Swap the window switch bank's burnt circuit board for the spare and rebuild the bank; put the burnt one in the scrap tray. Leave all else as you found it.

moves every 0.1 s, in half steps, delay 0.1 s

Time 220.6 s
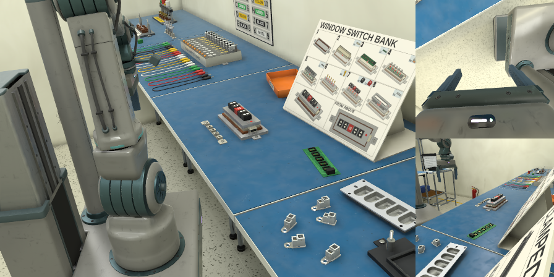C526 R436615523500600501502501400110e446521443

hold
B500500498
B499500494
B498500486
B497500478
B497500471
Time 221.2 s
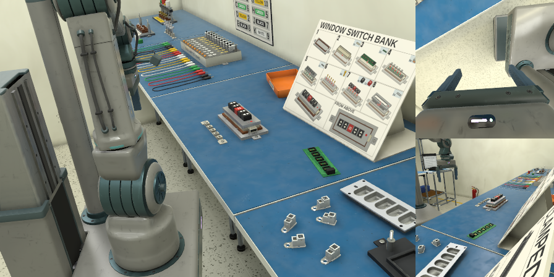C526 R436615523500600501501501400110e446521443

R502500499 B496500465
B495500458
B494500452
B493500446
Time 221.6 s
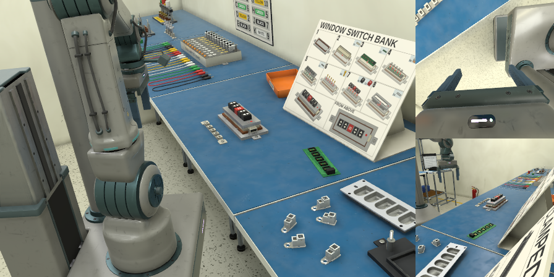C526 R443615522500600501491501400110e445521442

B493500441
B492500435
B491501430
B490501425
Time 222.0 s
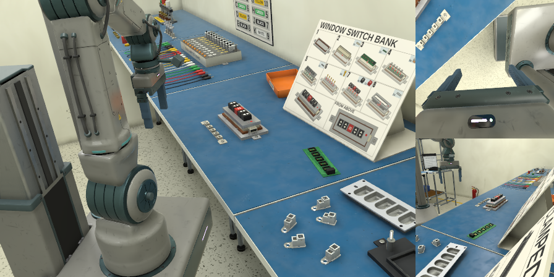C526 R453615520500600501475501403110e442521440

R500500500 B490501421
B490501418
B490501414
B489501411
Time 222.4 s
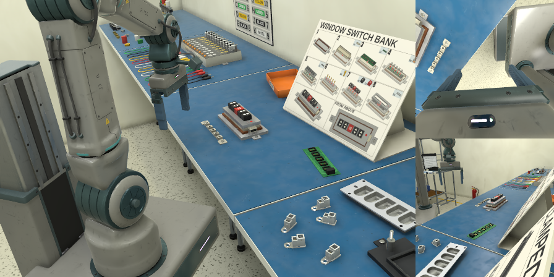C526 R466615514500600501455501410110e438521439

B489501409
B488501408
B488501407
B488501406
